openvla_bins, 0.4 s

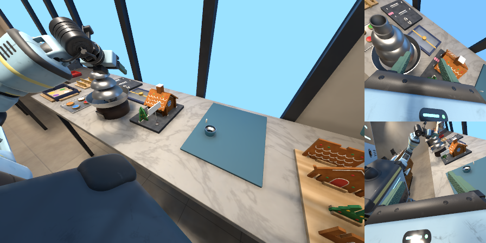R 293 36 151, -90 -12 43, 44 -33 84, 110. L -296 -222 537, 0 1 100, 100 1 0, 72. Base. Camera 436, 0 -77 -64

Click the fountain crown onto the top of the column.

128 128 128 128 128 128 255 199 156 126 124 160 158 175 128 128 128
